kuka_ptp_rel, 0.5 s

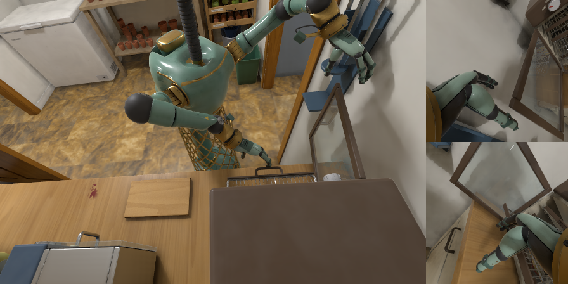R joints 148 32 30 132 -132 -34 103, 411 -107 90, 18 5 -98, 94 29 19, 80, tips 12 -7 104, 18 86 105, 4 85 105. L joints 139 37 75 80 93 71 -139, 495 160 304, 26 -2 -97, -96 7 -26, 80, tips 13 7 104, 18 -85 105, 3 -86 105. Torso joints 687. Camera 572 -374 691, -45 31 -83, 71 69 -13

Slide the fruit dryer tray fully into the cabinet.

R: PTP_REL {A1 -6.80, A2 -1.33, A3 -1.68, A4 -13.88, A5 2.35, A6 -5.91, A7 3.99}
R: GRIP(79.8)
R: SET_middle({middle_x -0.5, middle_y 1.1, middle_z 0.1})
L: PTP_REL {A1 0.08, A2 0.06, A3 0.01, A4 0.13, A5 0.00, A6 0.04, A7 0.07}
L: GRIP(80.1)
